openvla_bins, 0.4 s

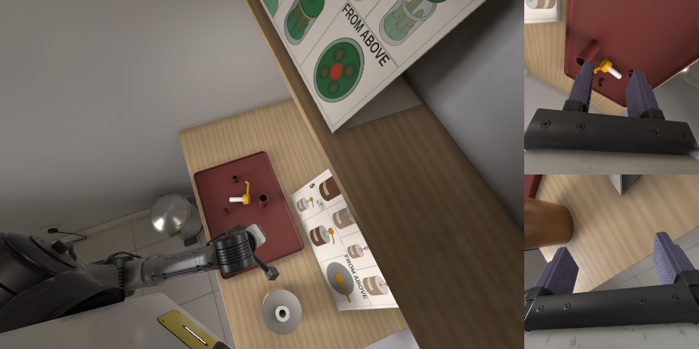R 270 507 639, -27 -30 91, 89 28 36, 94. L -27 178 676, 19 6 98, -81 58 12, 42. Base. Head 33 69. Camera 893, 0 -36 -93

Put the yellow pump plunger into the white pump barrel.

128 128 128 128 128 128 255 113 98 165 169 120 168 113 128 128 128 128 128
